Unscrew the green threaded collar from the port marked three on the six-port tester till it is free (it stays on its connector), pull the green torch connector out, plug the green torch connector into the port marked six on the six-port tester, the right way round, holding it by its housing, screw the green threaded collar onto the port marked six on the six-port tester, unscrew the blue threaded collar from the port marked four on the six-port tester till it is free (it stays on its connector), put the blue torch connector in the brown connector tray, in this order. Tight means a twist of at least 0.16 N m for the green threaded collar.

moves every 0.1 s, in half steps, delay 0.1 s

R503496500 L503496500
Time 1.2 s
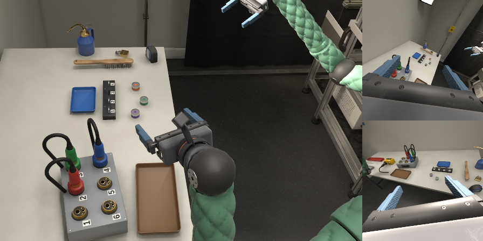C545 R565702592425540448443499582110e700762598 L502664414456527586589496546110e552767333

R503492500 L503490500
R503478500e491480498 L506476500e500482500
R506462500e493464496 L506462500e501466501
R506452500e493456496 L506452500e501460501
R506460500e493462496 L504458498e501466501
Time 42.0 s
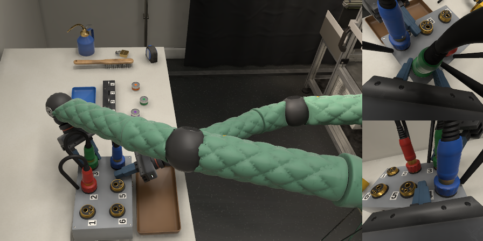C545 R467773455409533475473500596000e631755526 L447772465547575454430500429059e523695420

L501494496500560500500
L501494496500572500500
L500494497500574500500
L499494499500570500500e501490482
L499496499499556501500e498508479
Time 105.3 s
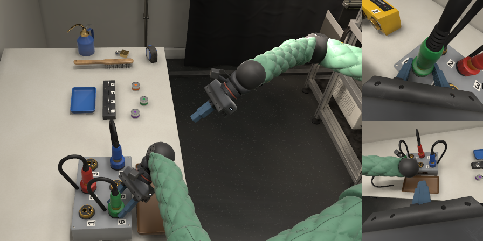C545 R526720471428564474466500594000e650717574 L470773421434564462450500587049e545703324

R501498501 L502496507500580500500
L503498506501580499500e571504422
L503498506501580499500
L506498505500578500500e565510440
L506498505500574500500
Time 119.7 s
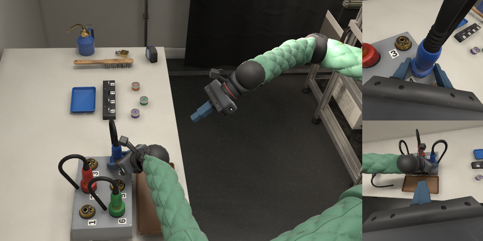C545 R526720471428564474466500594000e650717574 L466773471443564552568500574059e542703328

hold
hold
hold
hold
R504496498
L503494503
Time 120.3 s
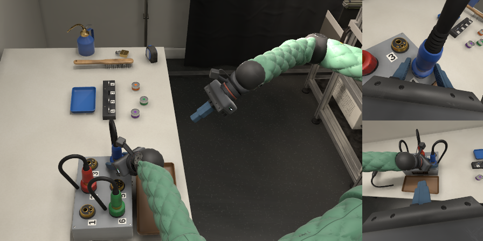C545 R526720471428564474466500594000e650717574 L466773471447564555572501569059e542703327

hold
hold
hold
L504496498501500501460
L504498498503496500460
L503498497501482499460
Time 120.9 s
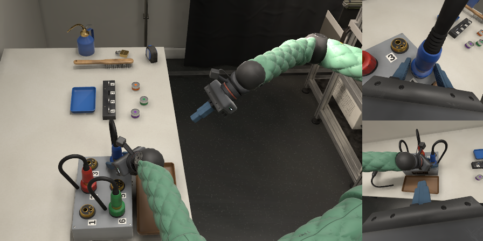C545 R526720471428564474466500594000e650717574 L466773471446564555571500570049e542703327

L503496500500466500460
L503496500500448500490
R504496501 L503496500500434500490e458496567
L503496500500430500490
L503496500500430500500
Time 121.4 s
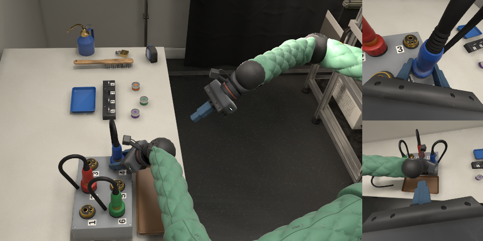C545 R526720471428564474466500594000e650717574 L465772469427564523529500596048e536702338

L503496500500428500500
L503496500501428499500
L503496500501430499500e458506608
R504496498 L503496500500428500500
L504496501500428500500
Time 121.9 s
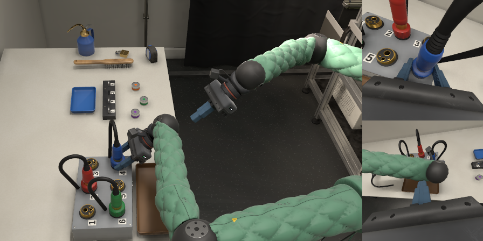C545 R526720471428564474466500594000e650717574 L465772467429564472463500593048e526704362

L504496501500428500500e474514603
L504496501500432500500
L506496503500438500500
L506496503500450500500e489516568
L506496503500464500500e491500557
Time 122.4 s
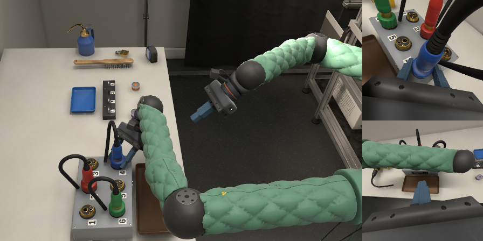C545 R526720471428564474466500594000e650717574 L466772466457564437417500556048e523707382

L504496504500480500500
hold
hold
hold
L503496506501500501511e498498517
L503496506501502501500e497490521
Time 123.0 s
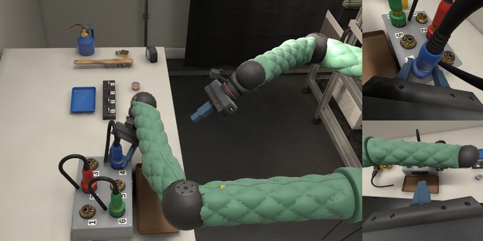C545 R526720471428564474466500594000e650717574 L466772466463564433413500549048e522705385

L503496506500518500500e499482504
L502496504500536500500
R504498498 L500496500500552500500
L499492501501566501500
L500494503501572501500e514490431
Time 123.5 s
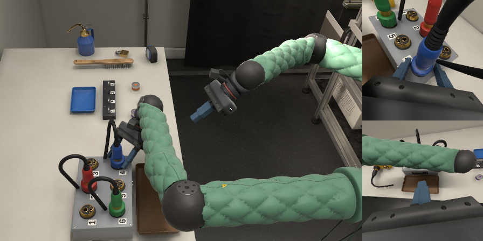C545 R526720471428564474466500594000e649717574 L466772468445564447431500572059e523701375

L500496503500572500500
L500496506500572500500
L500498506500574500500
R503496500 L500498506500572500500
L502498504500574500500
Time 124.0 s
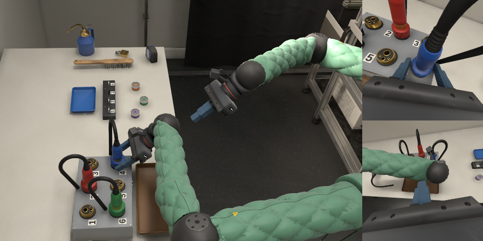C545 R526720471428564474466500594000e650717574 L466772469424564493491500600059e530700351

L503496506503574500500
L503496506503572500500
L504496504501570501500
L504496504500564500500
L503496503500552500500
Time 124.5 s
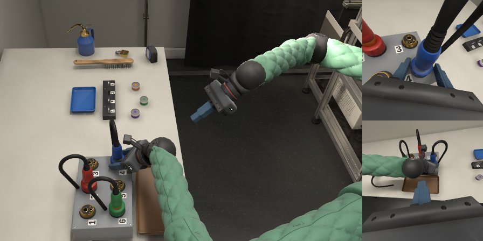C545 R526720471428564474466500594000e650717574 L466772470435564541554501584059e540701331

L500496503503538500500
L501496501503522500500
hold
hold
hold
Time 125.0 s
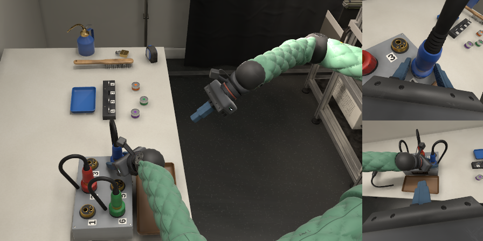C545 R526720471428564474466500594000e650717574 L466772471447564556572500569059e542701327

L501496499499500499460
L501496499499498499460
L501496499500482500460
L501498499500464500490
L501498499500448500490
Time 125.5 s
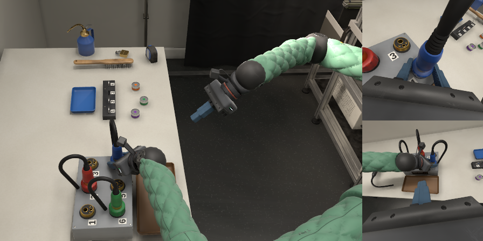C545 R526720471428564474466500594000e650717574 L466772470440564548562500578049e541702329

L501498499500436500490e458496567
L501498499500430500500
L501498499500428500500
R504496501 L501498499500428500500e450498603
L503498497500428500500
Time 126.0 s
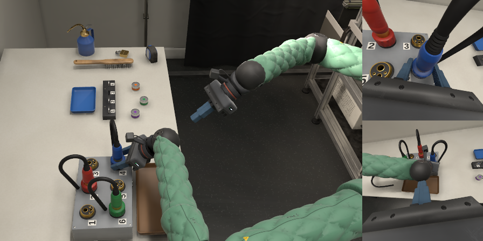C545 R526720471428564474466500594000e650717574 L465772468423564502502500600049e531701348

R503496500 L503498500500430500500
L504498498500428500500e460502612
L504498498500428500500
L504498498500426500500
L504498501500432500500
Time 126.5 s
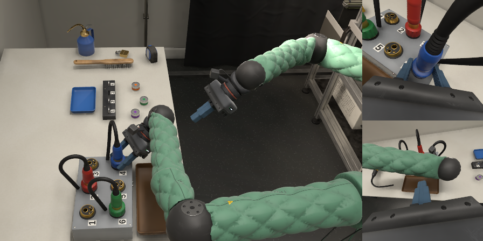C545 R526720471428564474466500594000e650717574 L466772467439564453439501579049e524701373

L504498501500438500500
L503498503500450500500e488512573
L504498504500462500500e491500560
L502498504500480500500
R503496500
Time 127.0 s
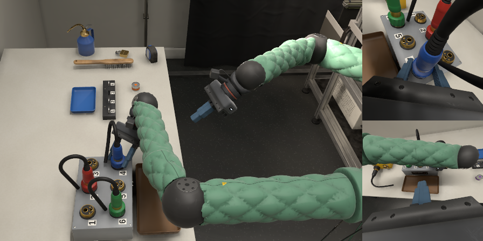C545 R526720471428564474466500594000e649717574 L467772466463564433413501549049e522702386

hold
hold
L503498506501500501510e497498521
L504498504e495488520
L503498506500516500500e500480508
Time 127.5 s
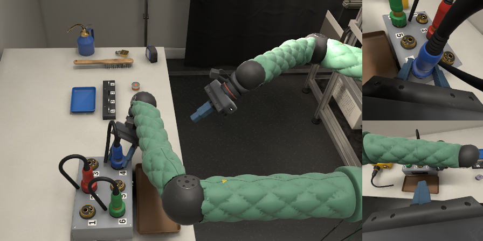C545 R526720471428564474466500594000e650717574 L467772466463564433412500548059e522700387

L502496504500536500500
R507494498 L500492500501554501500
L501492499501564501500
L499494501500570500500e514490434
L500498506500572500500e518502427
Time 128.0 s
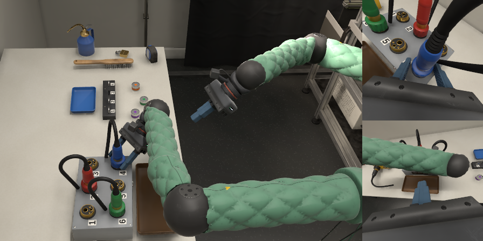C545 R527720471428564474466500594000e650717574 L466772467436564458446500584059e524696372

L499498507500574500500
R501498501 L500498506500574500500
L500494506500574500500
L503494506503572500500
L503496506503572500500e536510422
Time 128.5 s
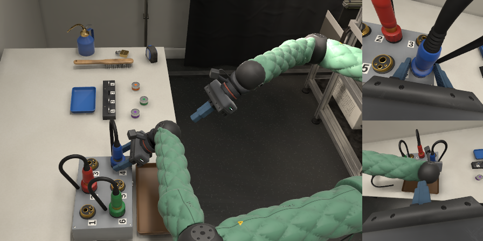C545 R526720471428564474466500594000e650717574 L466772469424565508510501599059e532699346

L503496506500572500500
L502496504500570500500
L503498503503566500500
L503496503503554500500
L503494503501538499500
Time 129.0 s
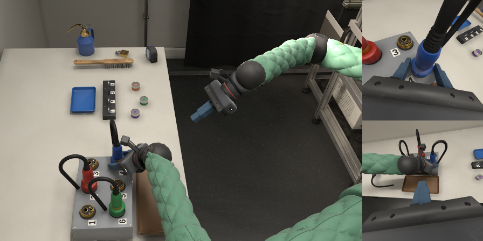C545 R526720471428564474466500594000e650717574 L466772470442564549565501576059e541701329

L503494503501520499500
L501496499
hold
hold
L503496500500500500460
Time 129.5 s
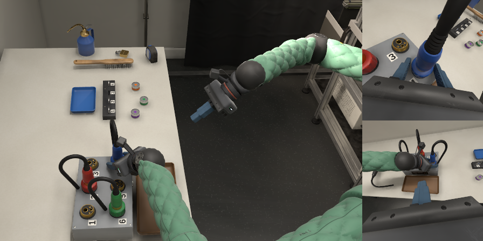C545 R526720471428564474466500594000e650717574 L466772470447565555571500570059e542701327

L503496500500498500460
L501496499501482501460
L501496499500466500490e478496534
L501496499500448500490
Re492504490 L501496499500436500490e458490570
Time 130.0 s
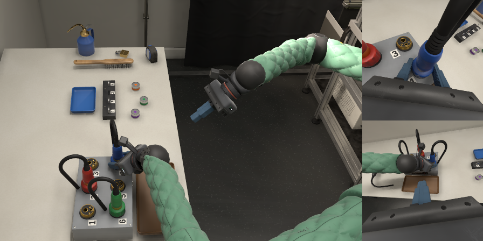C545 R526720471428564474466500594000e650717574 L466772470435565541553500585048e540700332

L501496499500428500500
L501496499500428500500
L501496499501430501500e452492603
L501496499501430501500
L503496497500426500500
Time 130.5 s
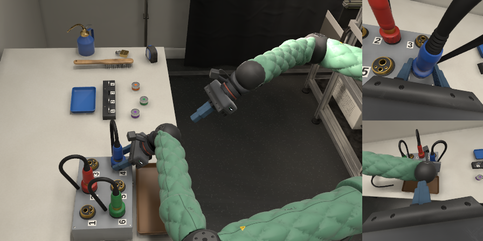C545 R526720471428564474466500594000e650717574 L466772468424564492489500599048e529698353

L503496500500428500500e463502612
L503496500501428501500
L504496498501428501500
L506496500500432500500e479512597
L504496501500436500500
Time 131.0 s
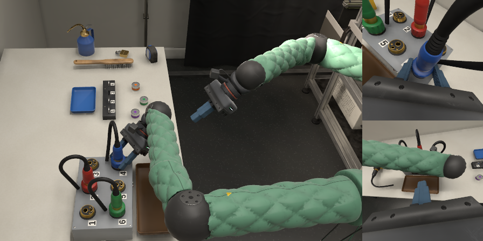C545 R526720471428564474466500594000e650717574 L467772466446565446430500571048e523699377

L504496501499450501500
L503496503500464503500
L503496503501482501500
L502496504500494500500
hold
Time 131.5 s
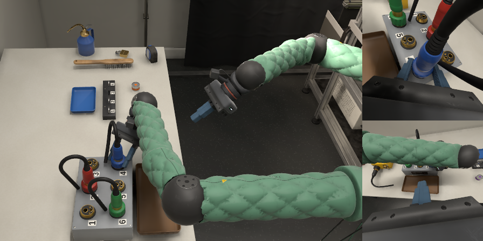C545 R526720471428564474466500594000e650717574 L467772466463564433413500549048e522701386

hold
L503496500
hold
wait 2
R504496498
hold
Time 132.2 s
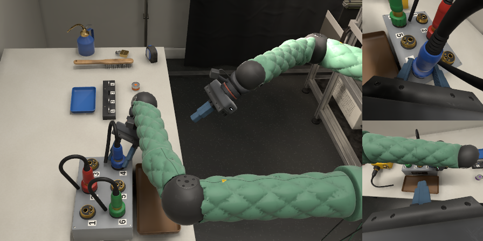C545 R526720471428564474466500594000e650717574 L467772466463564433413500549048e522701385

hold
L504496498
L504496498500500500511
L503496500
L502496504
L500496506501510501500
L499496507501526501500
L497496506500544500500
R503498500 L497496506500562500500
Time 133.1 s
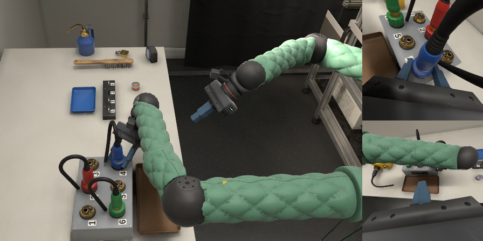C545 R526720471428564474466500594000e650717574 L467772466455564438420500559056e523700381

L500496503501570501500
L500494503501572501500e518492427
R504494498 L500496503500574500500
L500496506500574500500
L500496506500574500500
